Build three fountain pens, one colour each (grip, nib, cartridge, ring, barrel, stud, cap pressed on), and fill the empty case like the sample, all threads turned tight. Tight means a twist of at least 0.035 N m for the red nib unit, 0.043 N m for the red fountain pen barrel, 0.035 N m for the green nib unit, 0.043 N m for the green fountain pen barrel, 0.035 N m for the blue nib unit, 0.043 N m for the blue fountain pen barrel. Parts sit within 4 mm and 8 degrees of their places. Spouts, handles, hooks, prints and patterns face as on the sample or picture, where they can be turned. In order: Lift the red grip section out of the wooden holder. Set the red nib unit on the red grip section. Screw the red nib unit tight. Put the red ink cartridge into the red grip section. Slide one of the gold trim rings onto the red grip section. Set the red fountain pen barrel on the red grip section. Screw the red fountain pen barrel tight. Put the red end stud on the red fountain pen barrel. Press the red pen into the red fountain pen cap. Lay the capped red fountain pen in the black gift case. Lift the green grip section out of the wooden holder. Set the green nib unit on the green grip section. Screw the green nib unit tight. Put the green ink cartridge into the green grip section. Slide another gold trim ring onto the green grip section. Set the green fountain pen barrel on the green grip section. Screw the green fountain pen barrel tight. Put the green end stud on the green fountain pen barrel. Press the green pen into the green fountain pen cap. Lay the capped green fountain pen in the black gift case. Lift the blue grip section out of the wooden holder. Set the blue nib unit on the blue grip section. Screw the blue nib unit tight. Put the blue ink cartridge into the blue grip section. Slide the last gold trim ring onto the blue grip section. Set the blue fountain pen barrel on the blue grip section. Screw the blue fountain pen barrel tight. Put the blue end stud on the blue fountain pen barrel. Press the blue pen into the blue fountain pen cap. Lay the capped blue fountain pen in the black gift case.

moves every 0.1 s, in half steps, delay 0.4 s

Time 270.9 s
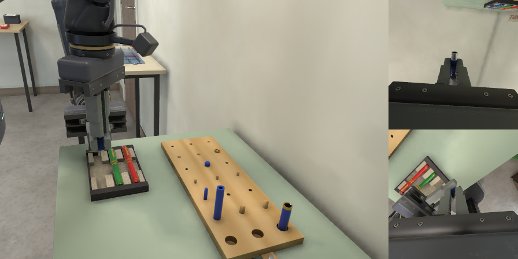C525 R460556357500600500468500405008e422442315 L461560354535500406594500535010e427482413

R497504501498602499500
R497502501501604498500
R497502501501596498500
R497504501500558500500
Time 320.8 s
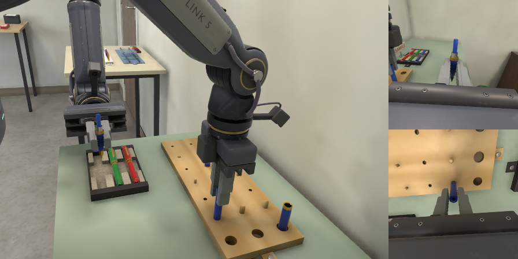C525 R512582351500600500535500406014e459474321 L461559354536500407407501464010e428488440

R497478501
R497456501e487484489
R497434501e480474486
R490420502
R482412505
R460416510
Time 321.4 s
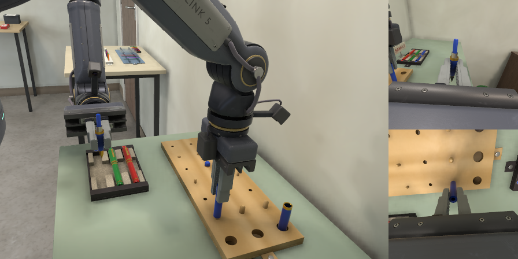C525 R512580351500600500535500406013e458472321 L461559354536500407407501464010e428488440

R435420515
R420428519
R415434519
R411436519
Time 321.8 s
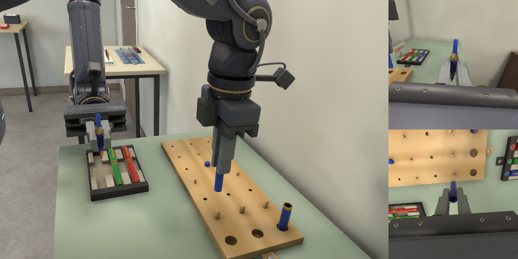C525 R510564352500600500535500406013e452464318 L461559354536500407407501464010e428488440

R411438519
R411438519
R408440516
R412454507
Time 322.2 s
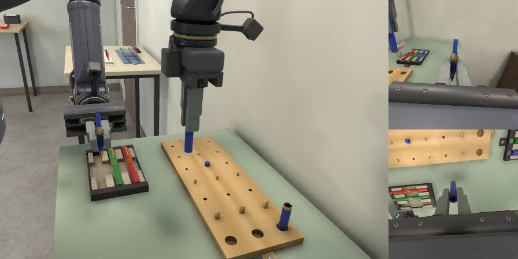C525 R494548355500600500535500406013e438452316 L461559354536500407407501464010e428488440

R421468498
R437488492
R451506487
R469516490
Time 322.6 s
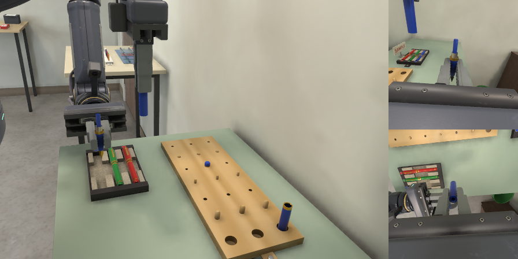C525 R475535359500600500535500406013e422443311 L461559354536500407407501464010e428488440

R485520495
R494514499
R497506501
hold
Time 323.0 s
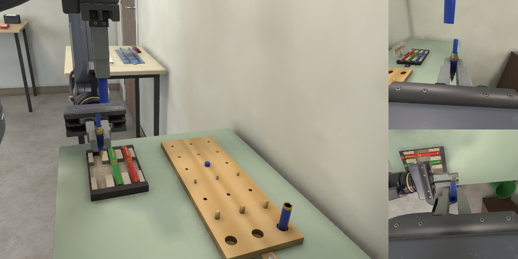C525 R461532358500600500535500406013e411440307 L461559354536500407407501464010e428488440

hold
R500500500
R500504500
R498510499
